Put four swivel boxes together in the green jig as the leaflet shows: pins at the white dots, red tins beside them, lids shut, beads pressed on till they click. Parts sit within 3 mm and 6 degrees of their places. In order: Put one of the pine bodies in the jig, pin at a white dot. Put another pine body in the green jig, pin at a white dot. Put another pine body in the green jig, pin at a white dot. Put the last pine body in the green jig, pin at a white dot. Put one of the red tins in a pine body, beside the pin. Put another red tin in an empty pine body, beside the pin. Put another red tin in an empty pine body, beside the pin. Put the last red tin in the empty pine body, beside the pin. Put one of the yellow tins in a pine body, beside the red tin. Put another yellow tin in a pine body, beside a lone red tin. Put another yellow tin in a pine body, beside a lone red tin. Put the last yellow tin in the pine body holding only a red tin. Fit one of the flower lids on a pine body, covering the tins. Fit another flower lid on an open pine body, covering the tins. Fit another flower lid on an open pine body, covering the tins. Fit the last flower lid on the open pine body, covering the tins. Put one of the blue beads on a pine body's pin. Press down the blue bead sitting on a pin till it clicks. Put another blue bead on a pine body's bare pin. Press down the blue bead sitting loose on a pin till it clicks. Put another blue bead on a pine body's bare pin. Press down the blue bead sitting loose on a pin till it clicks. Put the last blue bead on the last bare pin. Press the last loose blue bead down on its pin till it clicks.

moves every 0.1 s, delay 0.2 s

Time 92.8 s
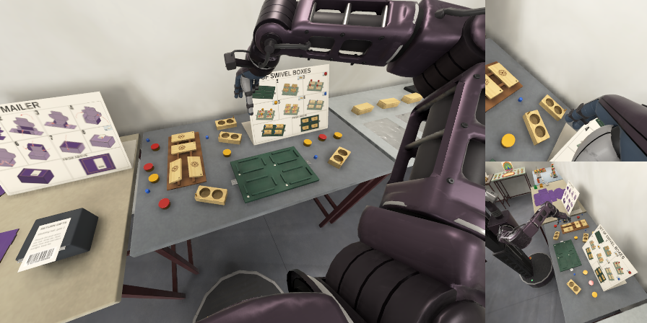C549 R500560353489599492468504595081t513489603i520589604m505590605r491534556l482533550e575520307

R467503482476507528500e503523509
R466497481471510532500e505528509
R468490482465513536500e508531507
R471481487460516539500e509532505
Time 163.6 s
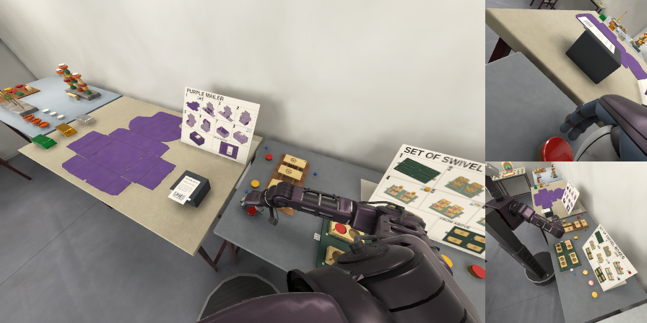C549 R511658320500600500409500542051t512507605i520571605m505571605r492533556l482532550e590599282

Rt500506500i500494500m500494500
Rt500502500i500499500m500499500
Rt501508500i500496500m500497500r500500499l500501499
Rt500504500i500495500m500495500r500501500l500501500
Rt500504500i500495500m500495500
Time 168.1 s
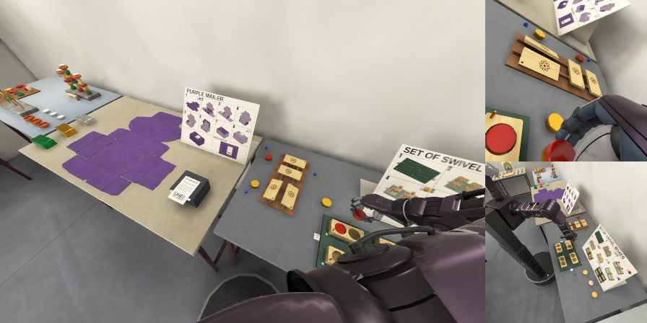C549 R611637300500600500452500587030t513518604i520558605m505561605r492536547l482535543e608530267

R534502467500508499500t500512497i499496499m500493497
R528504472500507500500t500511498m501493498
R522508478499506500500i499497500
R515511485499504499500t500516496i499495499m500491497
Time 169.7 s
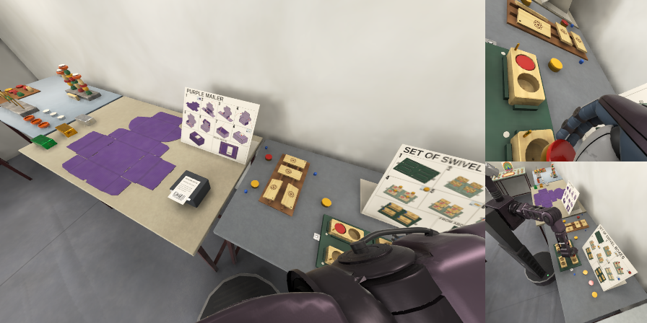C549 R627644283501600500466500594030t513518604i520559605m505562605r492536547l482535543e611540267

R497513502
R499510500t500515497
R499507500t500511498i500496499m500493498
R499504500t500504500i500499500m500498500
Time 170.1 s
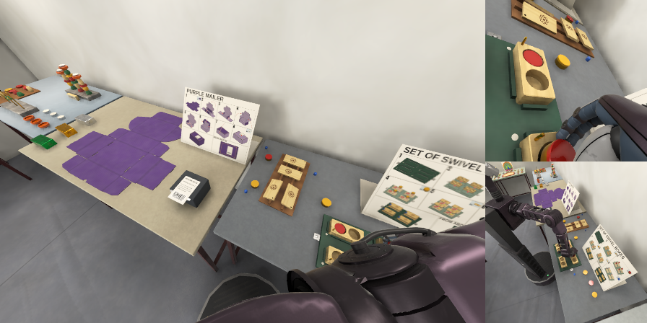C549 R625650283501600499466501594030t513518604i520559605m505562605r492536547l482535543e611545268

Rt500499500i500502500m500501500
R499502500500500500500t500497500i500504500m500504500
Rt500496500i500506500m500506500
Rt500493499i500510500m500508500r500498502l500499503
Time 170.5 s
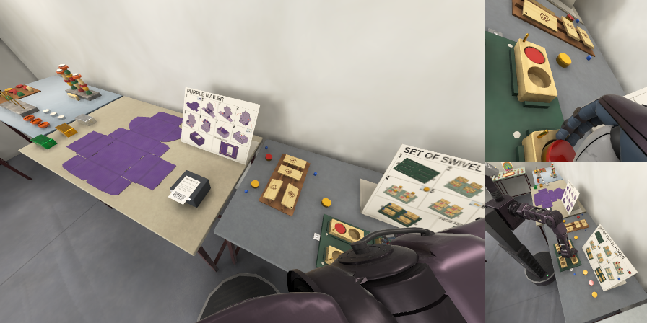C549 R626651283501600500466501594033t512516605i520560605m505563605r492536547l482535543e611546268

Rt500492500i500511501m500508501r500499503
Rt500492500i500510501m500507501r500498506l500499505
Rt500498500i500509500m501506500l500499502
Rt500501500i500508500r500500503l500500501
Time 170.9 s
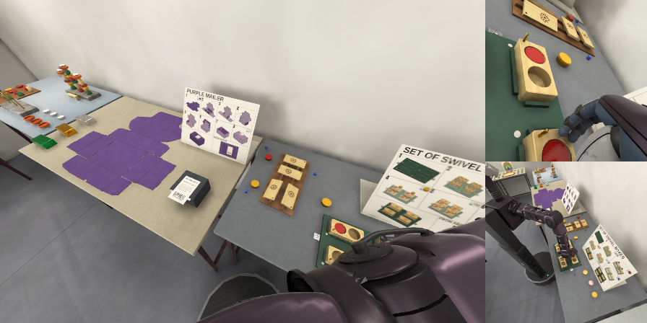C549 R626651283501600500466500594047t512509604i520567605m505570605r492535551l482534546e611546269

Rm501503500r500500502l500500501
Rr500500502
Ri501503500m500500501
Rm500499501l501500501
Ri501501500l501500501
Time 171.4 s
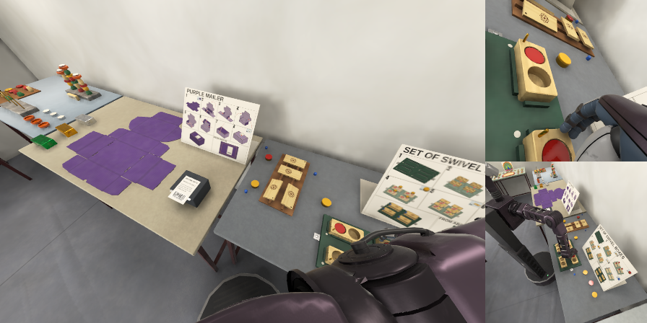C549 R626651283501600500466500594050t512510604i519572605m506573605r492534555l481533548e611546268

R498500500i500498500m499497501l501499502
R498489500t501507500i499496500m499497500l500500501
R498478503t501511499i499495500m500496499r500500499l500500499
R493470514500502500500t500506499i500497500m500498499l500500499
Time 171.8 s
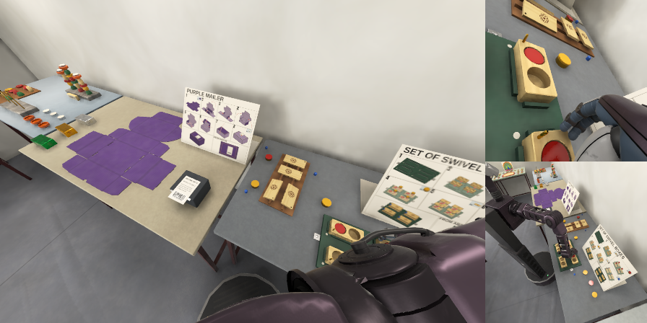C549 R625649283501600500466501594047t513511604i520571605m505570605r492534555l482533550e611544268

R487470527500503500500t500497500i500501500m500501500l500500501
R481478544500505500500t499490501m500503501r500500501
R477489556500506500500
R475496563500507500500i500501500
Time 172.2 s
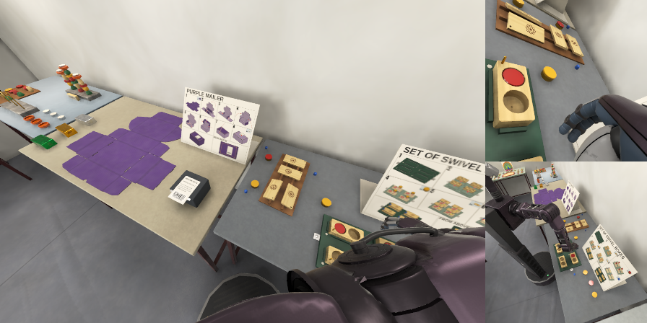C549 R621638294501600500470501596044t513513604i520570605m505570605r492534555l482533550e609532266

R475499563500507500500
R473499563501507500500
R474499560501507500500
R478500548501505500500e507530498
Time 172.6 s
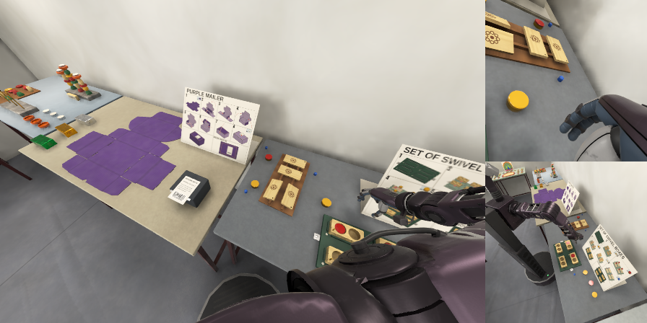C549 R611637320501600499480501598050t512508605i520571605m505571605r492534556l482533550e609535268

R482500534500504500500e506531497
R484499528501503500500e503524501
R485499527501503499500
R479500535500504499500
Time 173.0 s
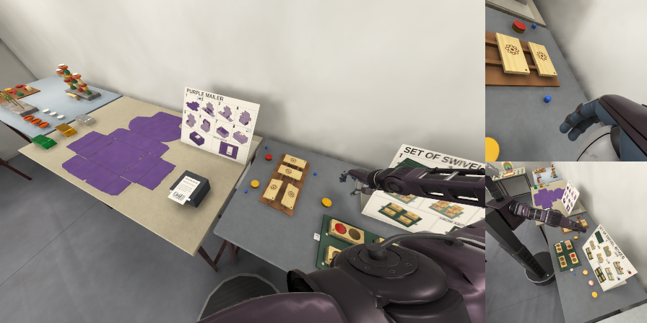C549 R602637339500600499487501599050t512508605i520571605m505571605r492534556l482533550e611546268

R469501546500506500500
R460501551500507500500
R454500551501508500500
R450499546501508499500
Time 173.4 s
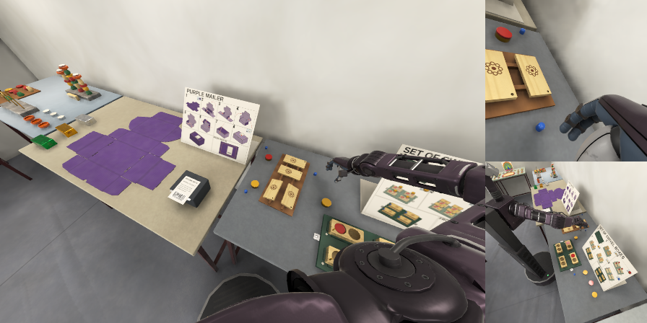C549 R591637355500600499495501600050t512508605i520571605m505571605r492534556l482533550e608557278

R446499542501507499500
R443500538501507500500
R441501533501507500500
R443501529501507500500
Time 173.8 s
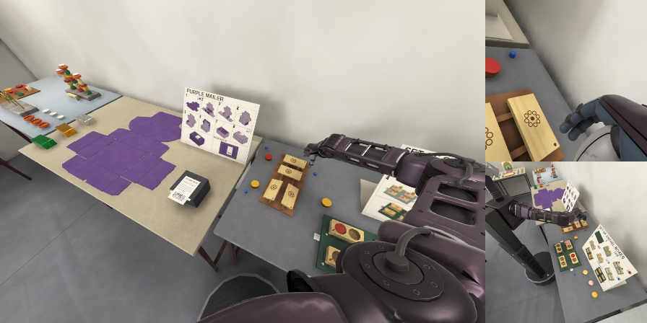C549 R569637374500600499506501600050t512508605i520571605m505571605r492534556l482533550e597569295

R446502526501506500500
R454507521500505499500
R462511518500504499500e463511522
R475515512501503500500
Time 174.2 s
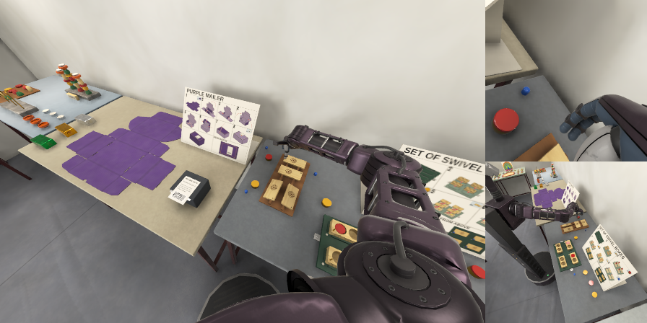C549 R547639386500600499515501599050t512508605i520571605m505571605r492534556l482533550e580578308

R486518506
R494514501
R498506499
hold
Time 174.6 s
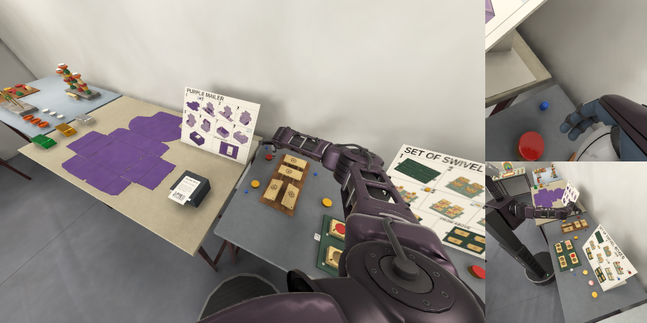C549 R540646389500600500518500598050t512508605i520571605m505571605r492534556l482533550e571581312

hold
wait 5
R495506506
R491515513
R491520513
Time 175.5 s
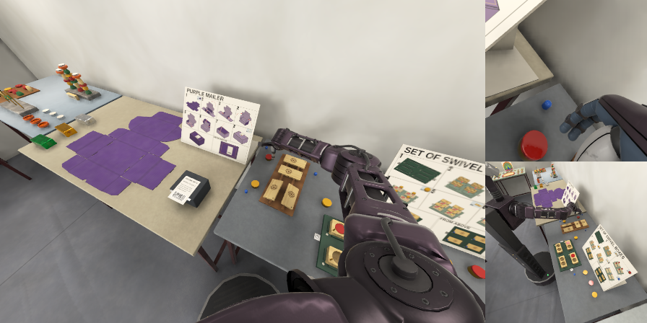C549 R539647391500600500518500598050t512508605i520571605m505571605r492534556l482533550e569582313

R494520507
R498517502
R500513500
R499507499
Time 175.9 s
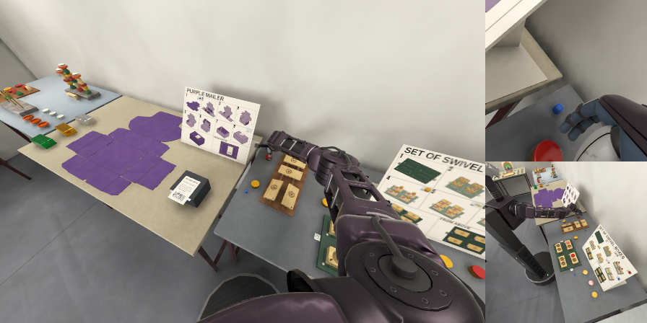C549 R537656394500600500518500598050t512508605i520571605m505571605r492534556l482533550e560586314

hold
hold
Rt500506500i500494500m500494500
R500499499t500502500i500499500m500499500
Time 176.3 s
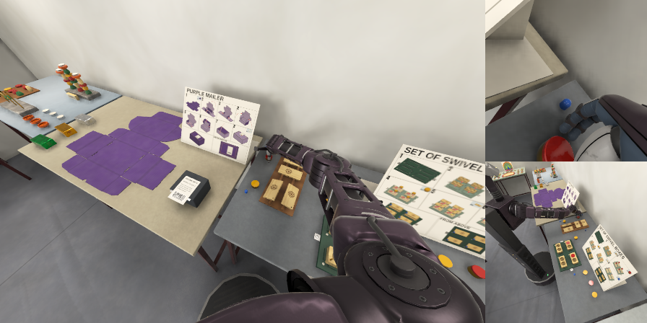C549 R536658394500600500518500598050t512508605i520571605m505571605r492534556l482533550e558588314

Rt501508499i500496500m500496499r500500499l500500499
Rt500504500i500495500m500495500r500499500l501500500
Rt500504500i500495500r500499500
Rt500503500i500495500m500495500r500500501
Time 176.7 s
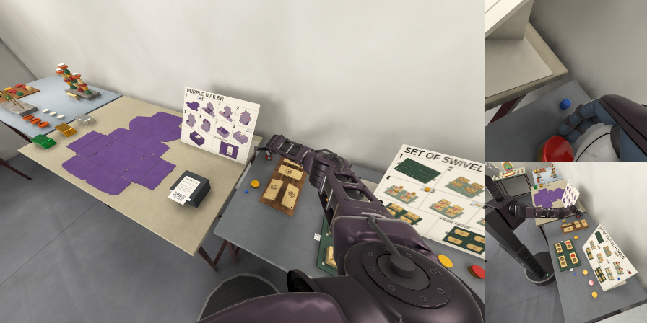C549 R537658394500600500518500598039t513515604i520566605m505566605r492534555l482533550e558588314

Rt500501500i500498500m500498500
Rt500507499i500497499m500497499r500501499l500500499
Rt501514497i500494499m500494498r500500497l500500498
Rt501518496i499492499m500492498
Ri499492499m500492498r500500498l500500498
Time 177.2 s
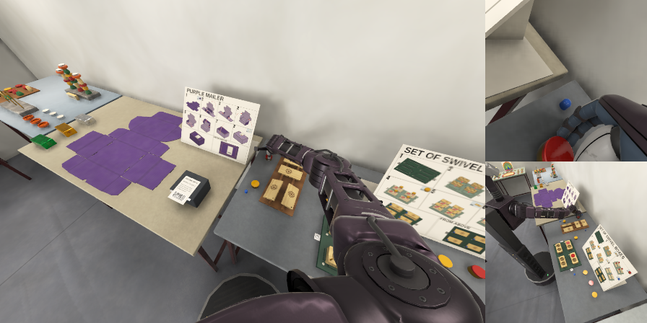C549 R537658394500600500518500598032t513517604i520562605m505562605r492534555l482533549e558588314

Rt501517496i499490498m500490497r500500498l500500498
Rr500500498
Rr500500498l501500498
Rr500500498
R499497498
R499488498r500500498l500500498
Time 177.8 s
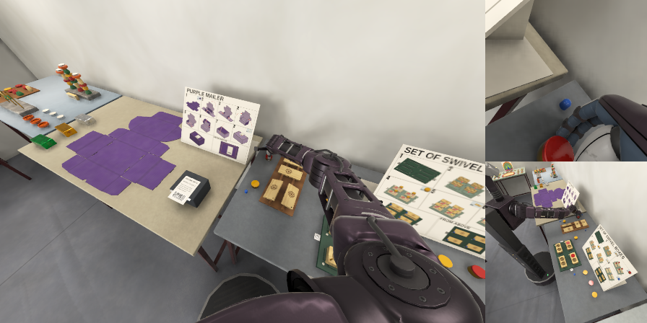C549 R537658394500600500518500598031t512518604i520561605m505561605r492533551l483533546e558588314

R500477498
R501467494500498500500
R501462487500495500500
R503464475500490500500t502518496m499491498r500501499l500501499e541478489
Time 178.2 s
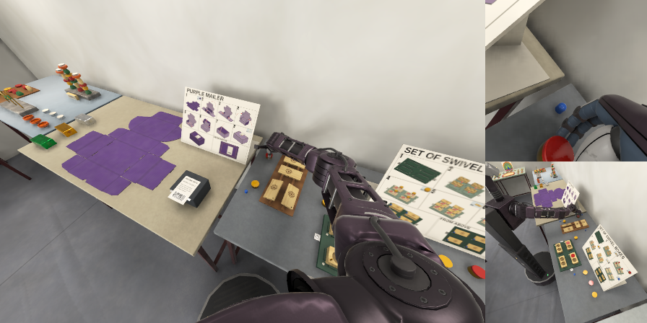C549 R537649393500600500517500599031t512518604i520561605m505561605r492533549l482533544e564584314

R505472461499485500500
R507484452499481500500
R507493449499479500500
R507498448499478501500t502517496m500492497r499501499l500501500
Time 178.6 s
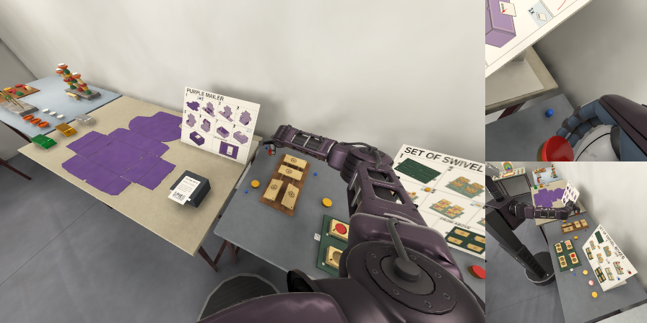C549 R538638382501600501501499600030t513518604i520561605m505561605r492534548l482534543e583576306

R506499448499478501500
R506500447499479500500t501516496i499492498
R507500447499479500500m500493498r500501499
R507500448499478500500i499491498
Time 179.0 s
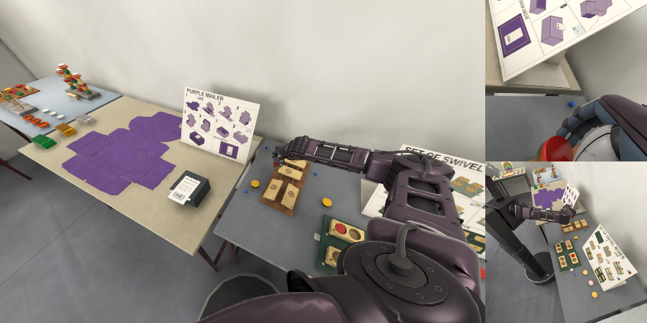C549 R541637361501600501470499595030t514518604i520561605m505561605r491535547l482535543e597570294

R506500449499479500500t500518496m500492498
R505500453499481501500r500501500
R505501458499483501500
R504501465499485500500
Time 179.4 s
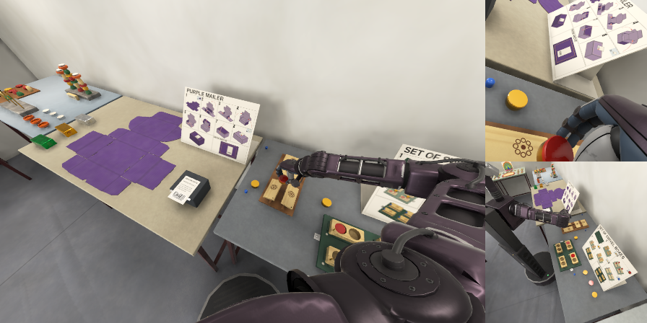C549 R544637340501600501443500582031t513518604i520561605m505561605r492536547l482535543e606562283

R504500470499487500500t501516496
R503500476499490500500
R501501482499493500500i499492499m500493498
R500501490499496500500t501515497
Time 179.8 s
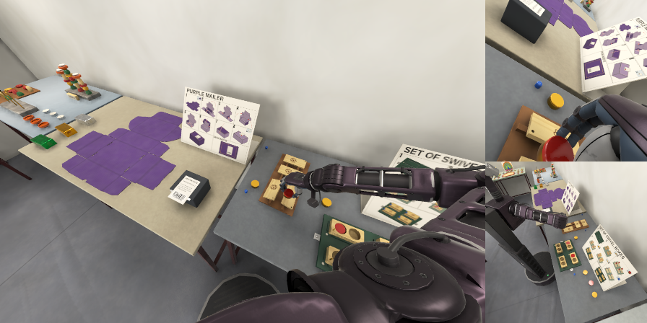C549 R546637326500600501427500569031t513518605i520561605m505561605r492536547l482535543e609556277

R499500496
Rt501514497
Rt501513497i499493498m501494498
hold
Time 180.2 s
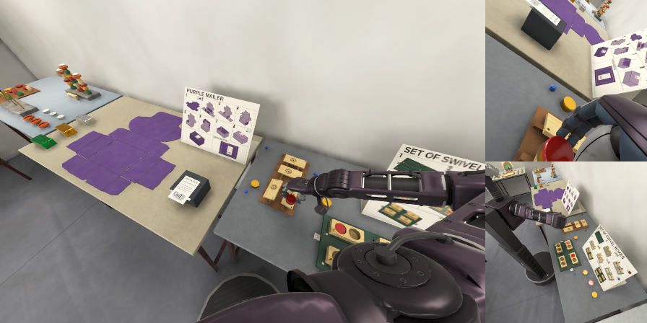C549 R547637322500600500424501565031t512518605i520561605m505561605r492536547l482535543e609555276

Rt501512497
R499500500t501515497
Rt502518496i499492499m499492498
R498501500
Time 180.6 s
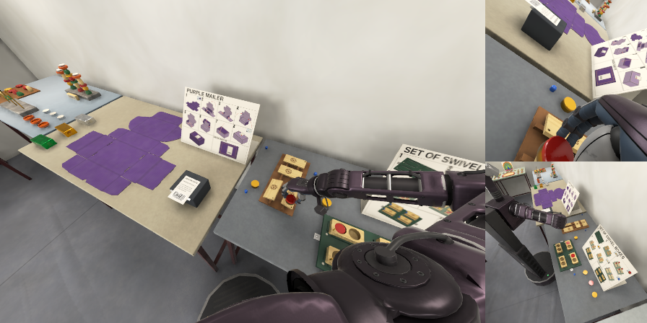C549 R547637322500600500424501565031t512517604i520561605m506561605r492536547l482535543e609555276

Rt502518495i499491498
R499500500
Rt501516496
B498499497
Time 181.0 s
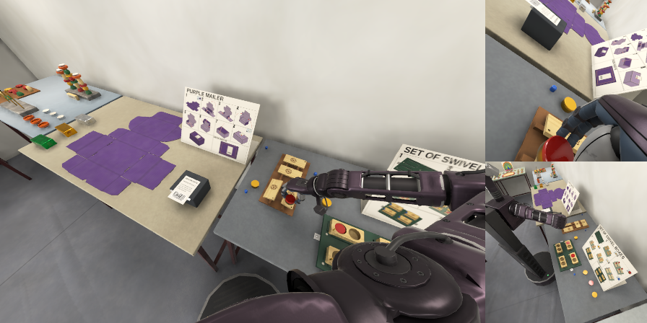C549 R546637322500600500424501565030t513518604i520561605m505561605r492536547l482535543e609556276

B494495487
B488491472
B481487458
Rt501517496 B475483446
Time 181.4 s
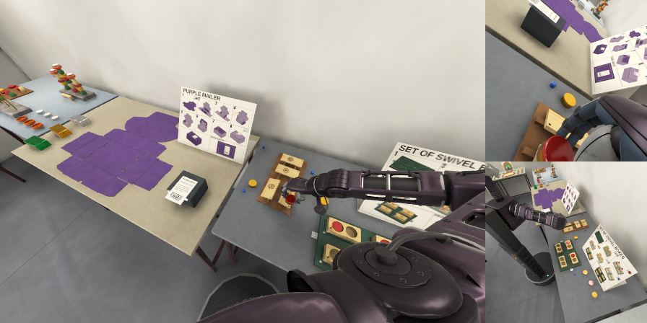C549 R547637322501600499424501565031t513518604i520561605m505561605r492536547l482535543e608556278

B471480437
B469478433
B467478430
B467478429
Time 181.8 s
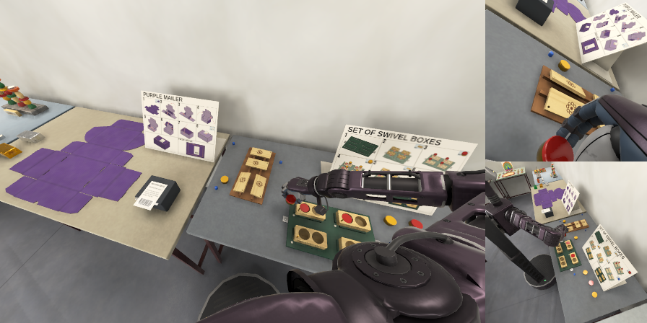C549 R546637322500600499424501565031t513518604i520561605m505561605r492536547l482535543e609556276

B470480434
B473481440
B476484448
B482487461
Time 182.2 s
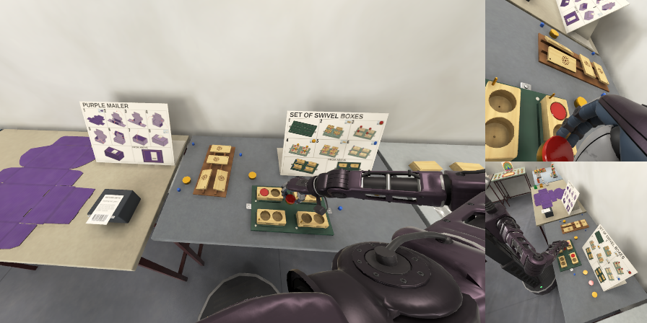C549 R546637323500600500424500565031t513518604i520561605m505561605r492536547l482535543e609556277

B489492476
B495496489
hold
hold
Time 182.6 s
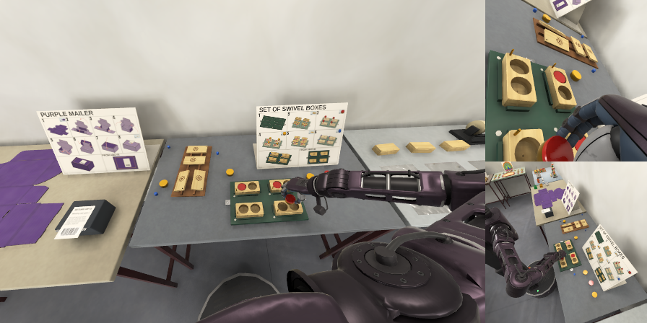C549 R546637323500600500424500565031t513518604i520561605m505561605r492536547l482535543e608556277

hold
hold
R501509498
R502516498500501500500
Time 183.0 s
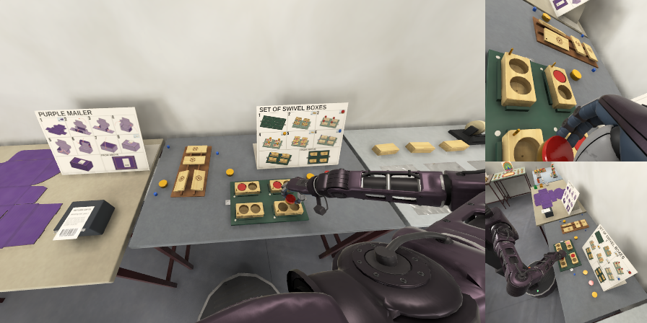C549 R546637322500600500424501565031t513518604i520561605m505561605r492536547l482535543e609556276

R501513499
hold
hold
hold
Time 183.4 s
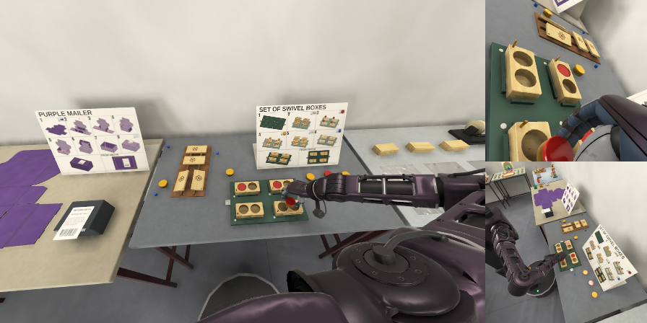C549 R547642322500600499424501565031t513518604i520561605m505561605r492536547l482535543e609558277

R492501500501500500500
R485504499
R485509499
R489513499500500499500
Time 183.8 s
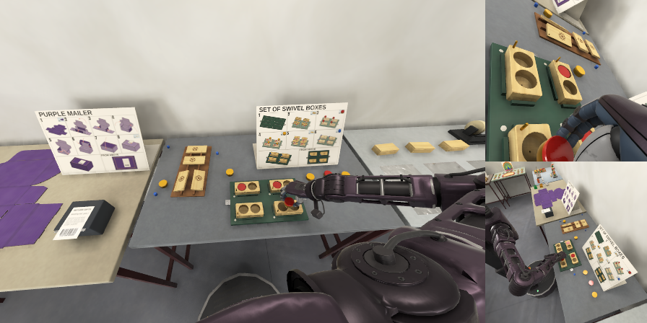C549 R543643322500600500424500565031t513518604i520561605m505561605r492536547l482535543e608559279

R494513499
R498512499
R499510499
R499507500t501513497i499493499m500494498
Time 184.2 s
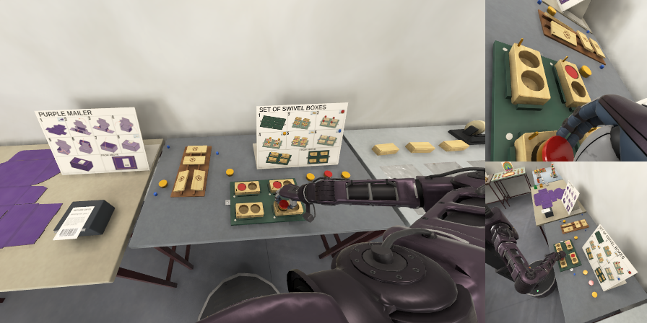C549 R542648322501600500424501565031t513518604i520561605m505561605r492536547l482535543e606564282

R499504500t500504499i500498499m500498499
Rt500499500i500501500m500501500
Rt500497500i500503500m500503500
Rt500496500i500505500m500505500
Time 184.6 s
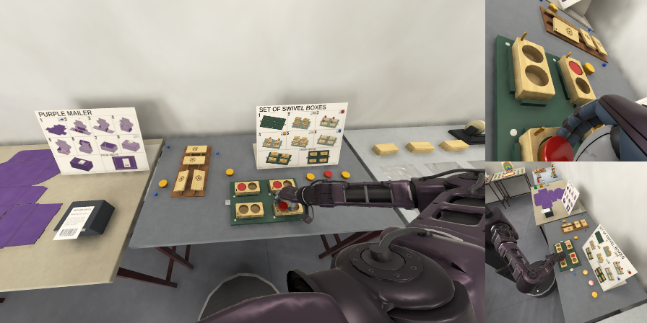C549 R542650322501600500424501565033t513516604i520562605m505561605r492536547l482535543e606565282

Rt500493500i500508500m500508500r500498502l500498502
Rt500495500i500505500m500506500r500499503l501498503
Ri500502500m500503500r500498506l500498505
hold
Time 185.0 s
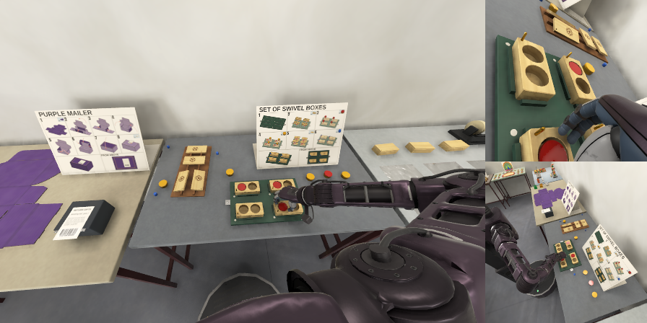C549 R542650322501600500424501565046t513510604i520569605m505569605r492535549l482533545e606565282

Rm500499500r500500502l500500503
Rr500500502
Rl501500501
Rl500500501
R499498499r500500502l500500501
R500488499r500500501
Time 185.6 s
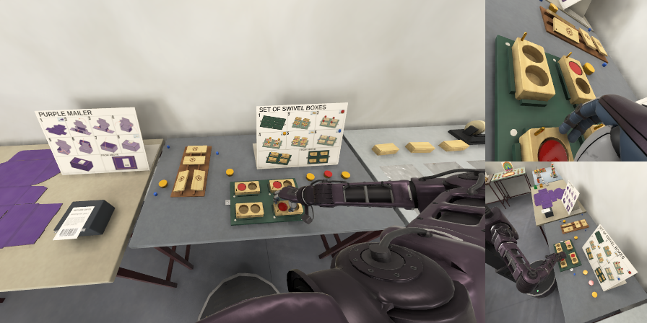C549 R542650322501600500424501565047t513510604i520569605m505569605r492534554l482533549e606565282

R501478501500501500500t500498500i500502500m500503500
R508474505500507500500
R517475511500513500500
R526482516500519500500
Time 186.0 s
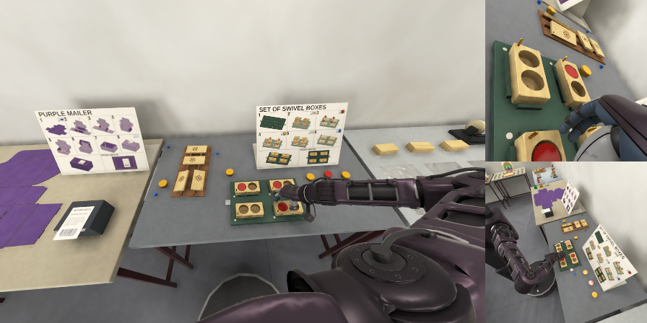C549 R542644322501600500426500567048t513509604i520570605m505570605r492534555l482533550e607560280

R532489520500523500500
R536495522500526500500
R537498523500527500500
R536500523500526500500
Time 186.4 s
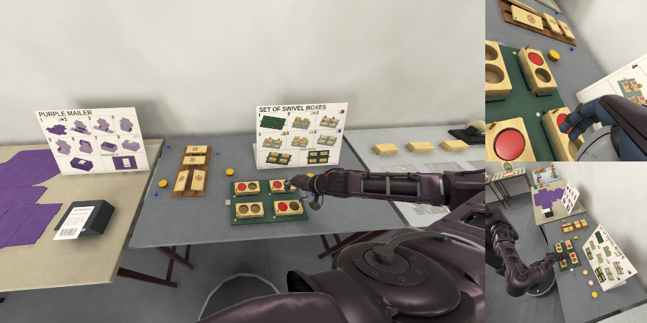C549 R555637330501600500448500586050t513508604i520571605m505571605r492534555l482533550e610554275

R537500523500527500500
R536500523501527499500
R536499523501526499500
R536499523500526500500
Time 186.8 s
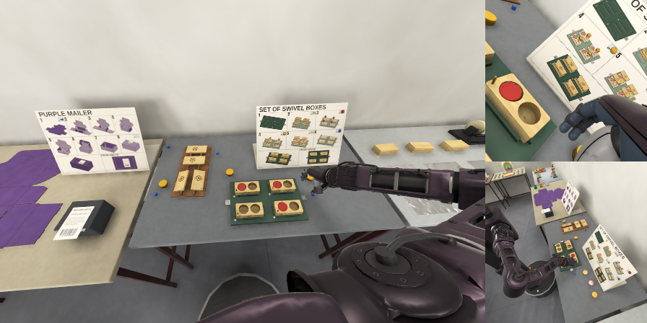C549 R571637339500600499486501599051t513508604i520571605m505571605r492534555l482533550e610554275

R536500523500527500500
R536500522500526499500
R535500522500526499500
R533503521501524499500
